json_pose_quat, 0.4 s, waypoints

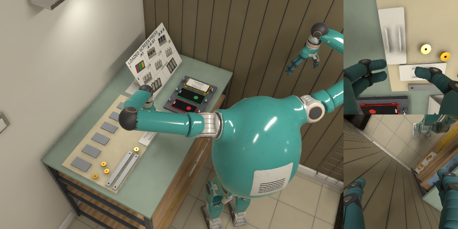R 267 -350 1153, 0 0 -100, 0 100 0, 126, tips 0 -75 146, 12 74 147, -12 74 147. L 322 443 887, -1 -2 -100, 75 66 -3, 45, tips 0 32 130, 12 -30 130, -12 -30 131. Base. Camera -711 571 2262, 60 -15 -79, -23 -97 0
{"right": {"position": [0.267, -0.350, 1.153], "rotation": [0.000, 0.000, 1.000, 0.000], "gripper": 0.126, "thumb": [0.000, -0.075, 0.146], "index": [0.012, 0.074, 0.147], "middle": [-0.012, 0.074, 0.147]}, "left": {"position": [0.322, 0.443, 0.887], "rotation": [0.000, -0.412, -0.911, 0.014], "gripper": 0.045, "thumb": [0.000, 0.032, 0.130], "index": [0.012, -0.030, 0.130], "middle": [-0.012, -0.030, 0.131]}, "base": [0.000, 0.000, 0.000]}

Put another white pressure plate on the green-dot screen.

{"left": {"position": [0.280, 0.457, 0.852], "rotation": [0.002, -0.355, -0.935, 0.015], "thumb": [0.000, 0.031, 0.130], "index": [0.012, -0.031, 0.131], "middle": [-0.012, -0.031, 0.131]}}
